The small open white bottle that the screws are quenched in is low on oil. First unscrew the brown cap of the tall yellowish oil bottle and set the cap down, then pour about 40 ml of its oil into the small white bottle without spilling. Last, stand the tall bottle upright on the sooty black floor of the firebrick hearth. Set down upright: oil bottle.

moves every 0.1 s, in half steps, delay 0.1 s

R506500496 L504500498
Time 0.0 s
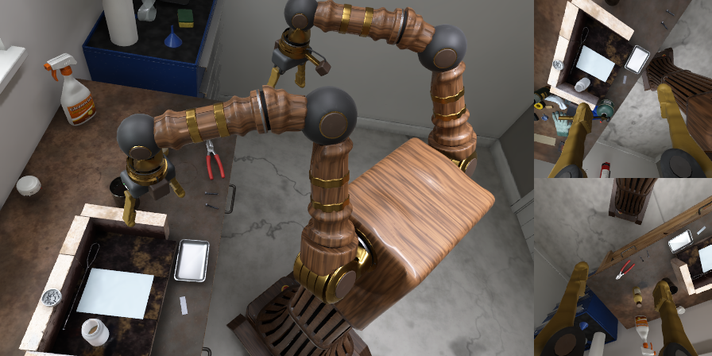C554 R535664429501600500424501435100e612609410 L468677348500600501576499565100e545607351

R504496498500516500500 L501510514504504504500
R504498498500542500500 L496528540511512509500
R504498498500564500500e463526514 L492550571519518515500
R504498498500576502500e465524518 L489566595525524519500
R504498496500580502500e467526526 L486576609529524520500
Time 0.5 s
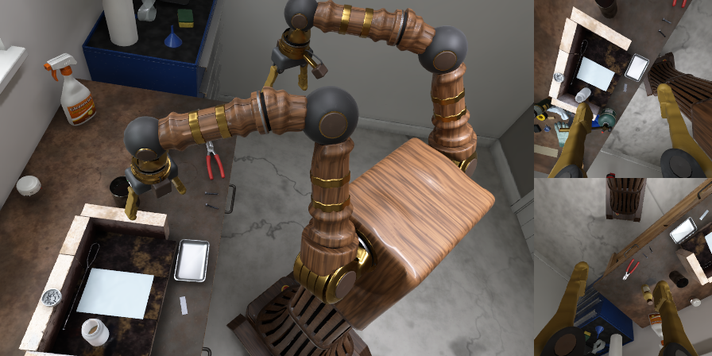C554 R535664429501600500411501454100e612609409 L467683356496600507580499560100e546607351

R504500498500582500500e467526526 L486582617531524522500
R504500496500582500500 L486584619533520522500
R504500496500582500500e465526524 L486584621535518520500
R504500496500582500500e465526524 L486582619535514520500
R504498496500582500500e468528532 L486582619537510518500
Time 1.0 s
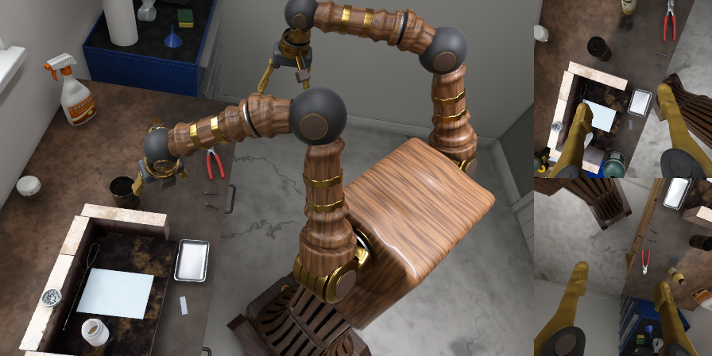C554 R535664429500600500400500509100e612608408 L464700380485594530588500547100e541608351

R504498498500566500500 L486582621537506518500
R504498498500542500500 L486582619537502518500e369558483
L487576601533498516500e362566471
L492562579527496513500e364572461
L501558558519496509500e357588440
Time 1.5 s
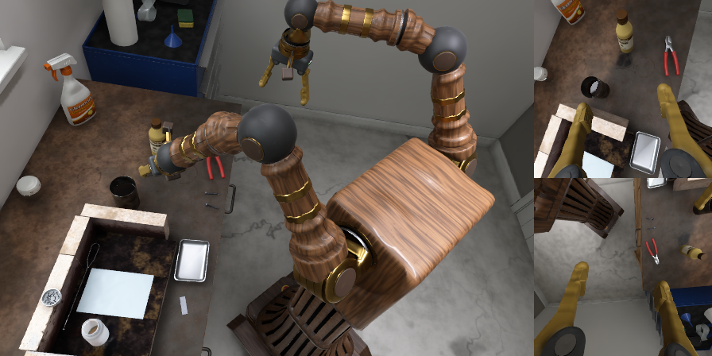C554 R535664429501600500410501544100e612609408 L461716404476583551590500543100e522613344

L501548550516496507500e350612422
L495544554519496509500e354642432
L484550575527492515500e370672469
L479562595531486518500
R504500500 L476570607535482520500
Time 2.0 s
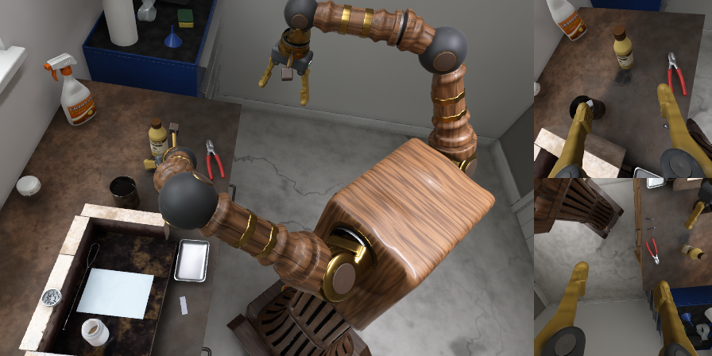C554 R535664429501600500410500544100e612609408 L460726418470574561589500545100e492634324

R504500500 L476574611537478522500
L476578609537474522500
L482578607535474522500
L487574599531474522500
L492562583527478519500
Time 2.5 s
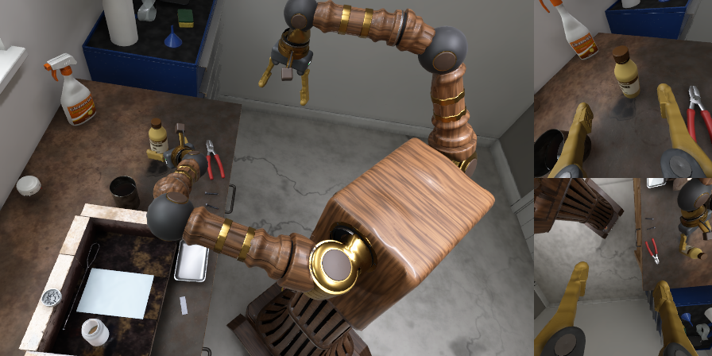C554 R535664429501600500410500544100e612609408 L455741442450553569581501558100e482668335

L497540550
L501520522510492507500
hold
hold
L504500498500500500500
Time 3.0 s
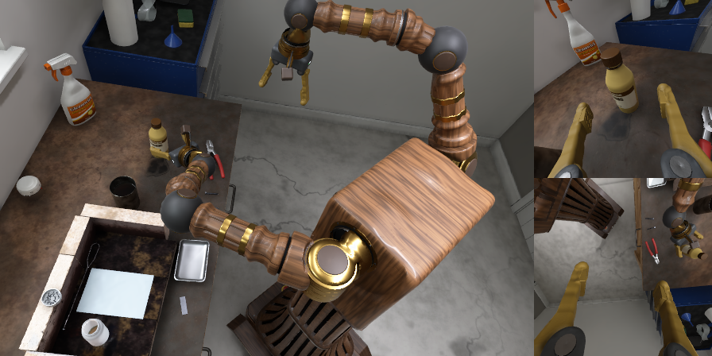C554 R535664429501600500410501544100e612609408 L454748451441542569576500565100e485682346

hold
hold
hold
hold
hold
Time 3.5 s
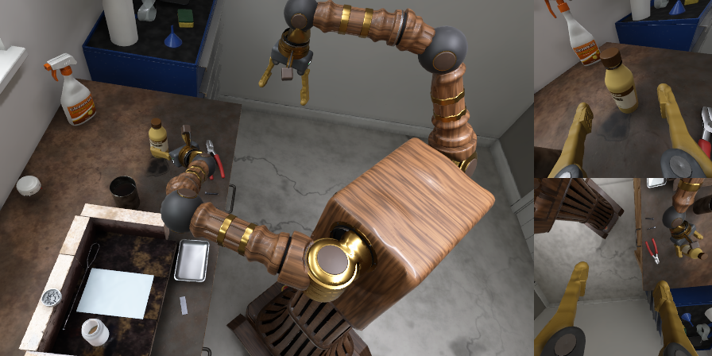C554 R535664429501600500410501544100e612609408 L454748451441542569576500565100e485682347

R508498494 L504498494
hold
hold
hold
hold
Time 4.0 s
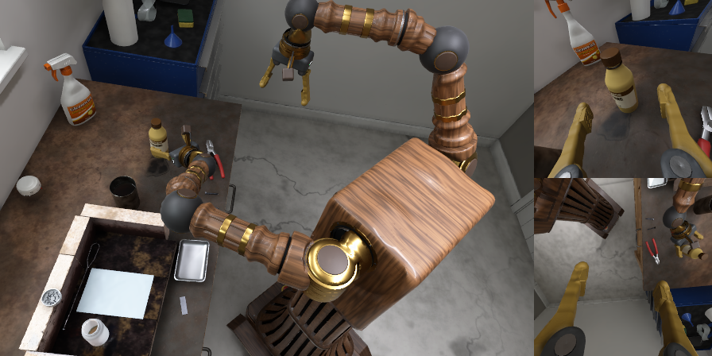C554 R535664429501600500410501544100e612608408 L454748451441542569576500565100e485682346

L490506507500500500496
L479514519500500500491
L466524534
L458530542498500500491
L454530545
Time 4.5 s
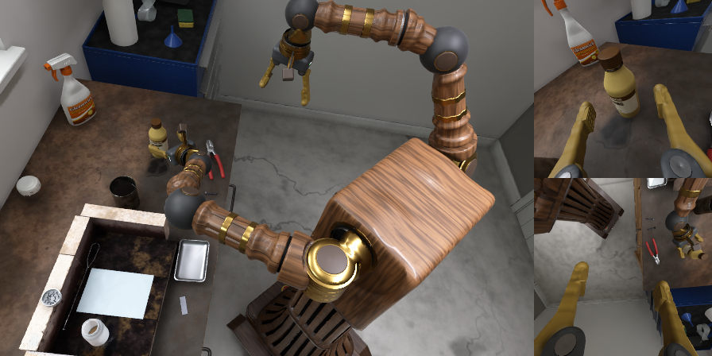C554 R535664429501600500410501544100e612608408 L450751455441542569576500565088e486684349

L456530540498500500490
L464524532
L477520523
L491512511
L500506500
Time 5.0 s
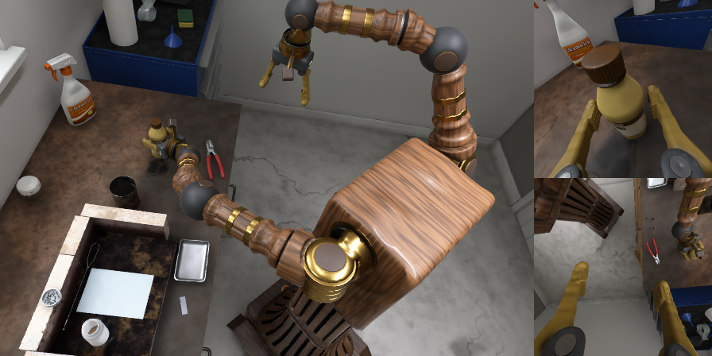C554 R535664429501600500410501544100e612608408 L442756463441543569576500565072e493691360

hold
L505502490498500500474
hold
hold
hold
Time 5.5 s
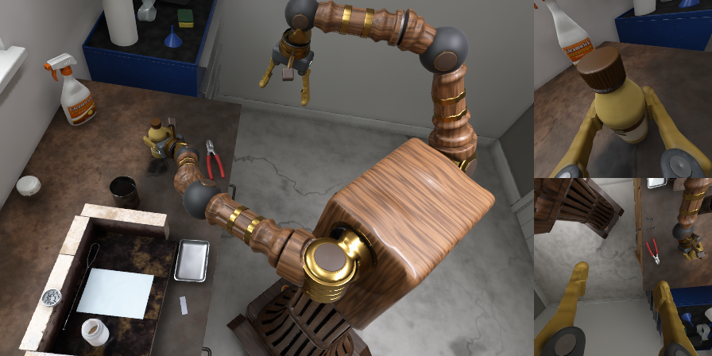C554 R535664429501600500410501544100e612608408 L441756464441542569576500565055e494692361

hold
hold
hold
hold
R496516498500510502496 L523480483498502500490e506508508
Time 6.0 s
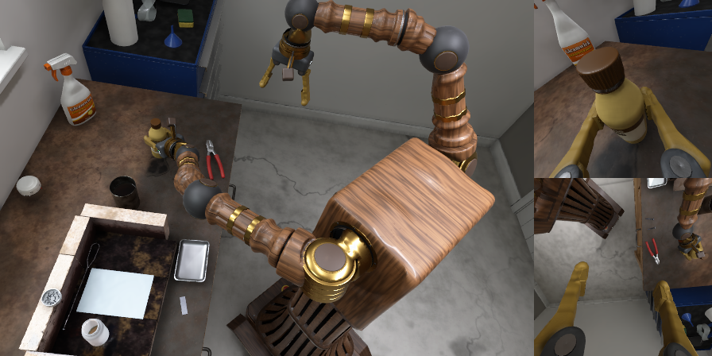C554 R535664429501600500410501544100e612608408 L441756464441542569576500565052e494692361

R484534501500520502490e450538535 L543458476500506500500
R472558502500532502500e438548535 L566434466500510500500
R466572500500540500494e428556540 L584420459500512500500
R460584502500544500500e424564538 L598418455500514500500
R458586502500548502493e422570544 L608420452500516500500
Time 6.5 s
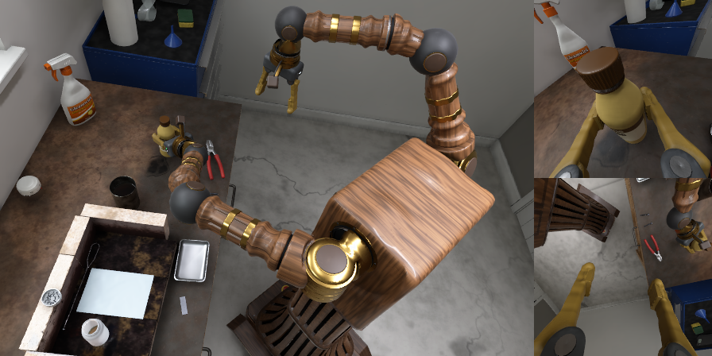C554 R530673430500600500419500559084e608611410 L451747460445542572579500561051e488684354

R456588502500548502500e422576544 L615430450500516500500
R460584502500546502500e429580550 L615440450500516500500
R472560502500532502500e443572555 L586460461500512502500
R486534499500518502500e461562562 L551478477
Re473554564
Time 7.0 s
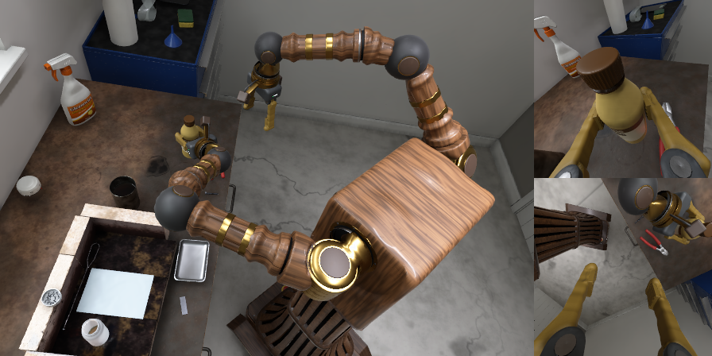C554 R521689431500600500440500580077e599620415 L471735451452542577585500553051e483673343

R502506498500504502494e477554563 L514494493500502500500
R492524500500514500500e465566554 L541492482500506500500
R478552501500530500488e446578537 L580490464500512500500
R464574502500542500500e431588518 L612498452500516500500
R460586502502546500482e426596506 L625512447500518500500
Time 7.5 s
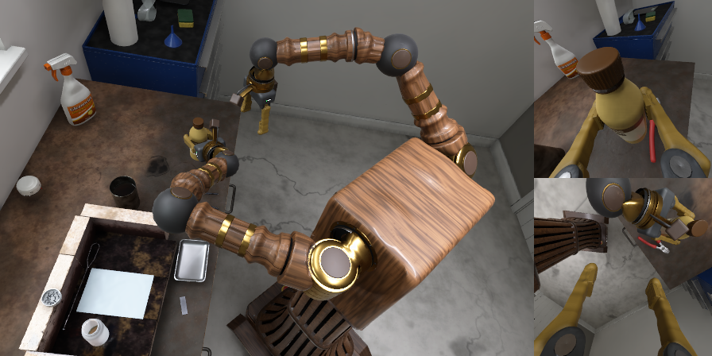C554 R518695432500600500449500586077e597625424 L479733447455542579587501549051e483671340

R460586500502546502500e426604508 L625532449500518500500
R462582502502544502483e433612514 L620548451500518500500
R468570502500538502500e441606513 L602556458500516500500
R476556501500532502500e449596511 L582556468500514500500
R488534499e460576508 L553540479
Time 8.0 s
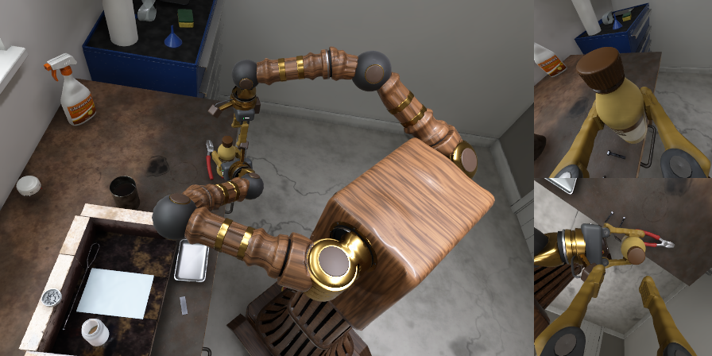C554 R510711433500600500478500597056e587638425 L502741438465542584592501538051e482677340

hold
R504504496
L506500496
hold
hold
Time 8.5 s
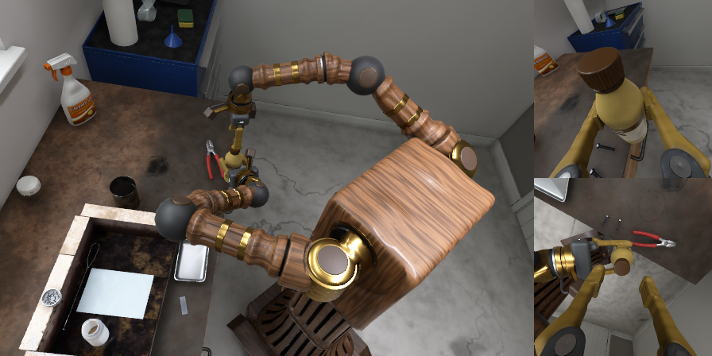C554 R508715433500600500484500599056e585643426 L507745436467542585593500536051e483681341

hold
hold
R506498498
hold
hold
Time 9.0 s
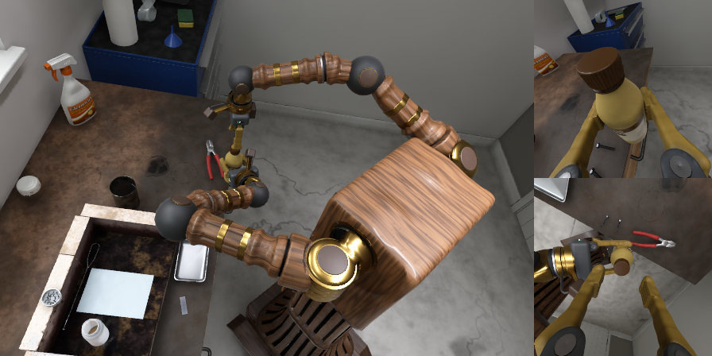C554 R508715433500600500484500599056e585643426 L507745436467542585593500536051e483681341

hold
R508518498500502500496
R510534495500502500492
R510536495
R508524496
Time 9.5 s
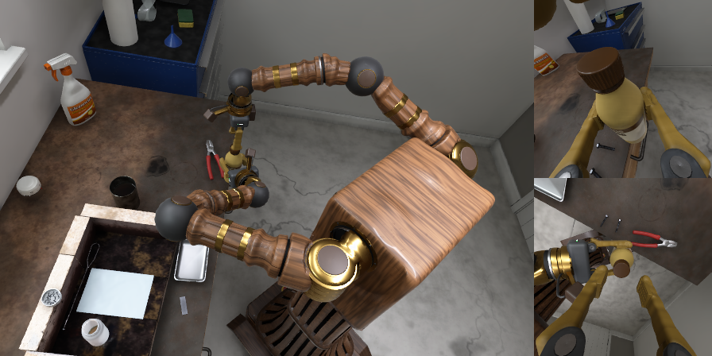C554 R508718433500600500485500599048e585643426 L507745436467542585593500536051e483681341

hold
hold
hold
R506498498
hold
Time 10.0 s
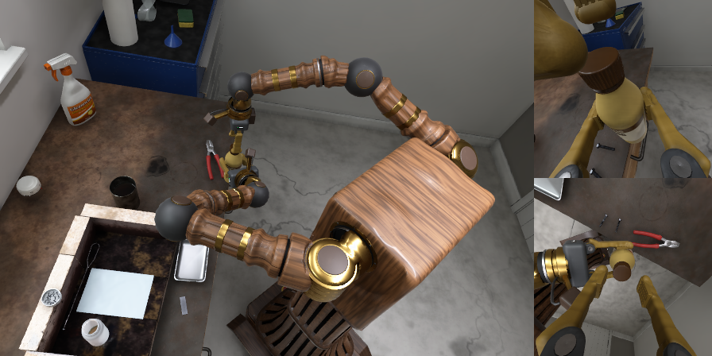C554 R508720433500600500485500599048e584644426 L507745436467542585593500536051e483681341

hold
R506500498500498500472
hold
hold
hold
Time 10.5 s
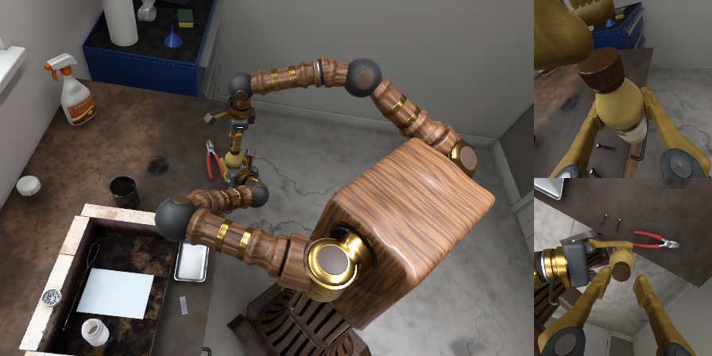C554 R508720433500600500484500599027e584645427 L507745436467542585593500536051e483681341

hold
hold
hold
R508498496502502500530
hold
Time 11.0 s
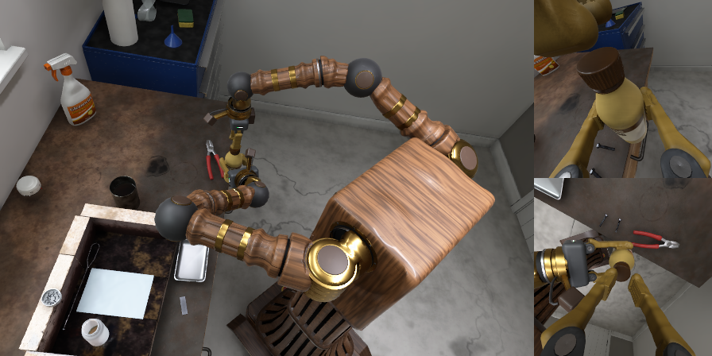C554 R508720433500600500484500599020e584645427 L507745436467542585593500536051e483681341

hold
hold
hold
hold
R506502496500492500500
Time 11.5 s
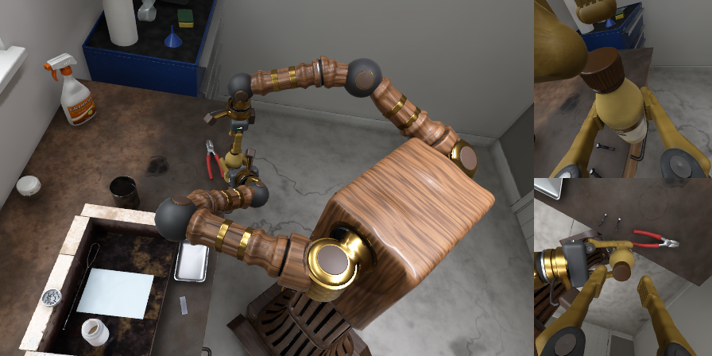C554 R508720433500600501485499599050e584645426 L507745436467542585593500536051e483681341

R508508496500482500500
R508518496500474500500
R508526496500474500500
R508530498500480502494
R508528498
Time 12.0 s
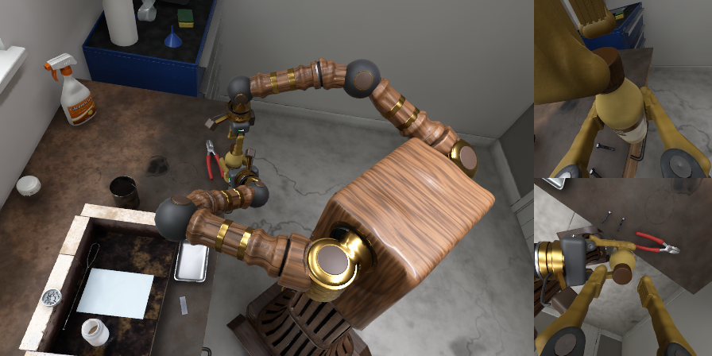C554 R508723433500600500472500596049e584646427 L507745436467542585593500536051e483681341

R508522498
hold
R506504496
hold
R506498496502500500476
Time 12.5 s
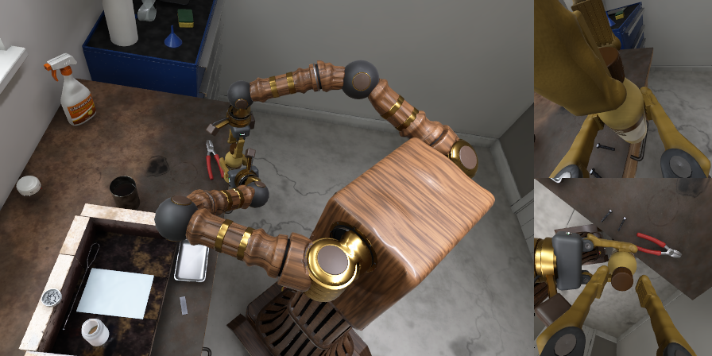C554 R508727433500600500469500595044e584647428 L507745436467542585593500536051e483681341

hold
hold
hold
hold
hold
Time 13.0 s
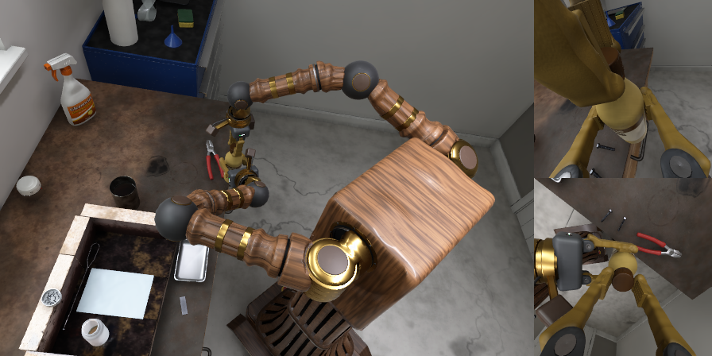C554 R508727433500600501469499595030e583647427 L507745437467542585593500536051e483681341

hold
hold
R506496498500478500500
R506496498500450500500
R506496498500412500500e487552515
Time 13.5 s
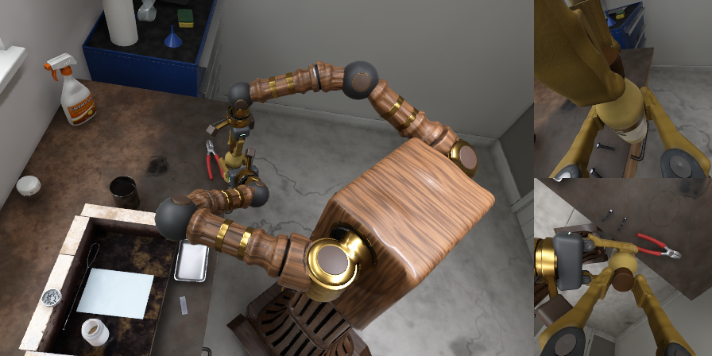C554 R508727433500600501465499594029e583647427 L506745436466542584593501537051e483681341

R506496498500380500500
R506498498502362500500 L506500498500506500500
R506496498502356500500e487554517
R506496498500356500500 L504498496
R506496498500356498500
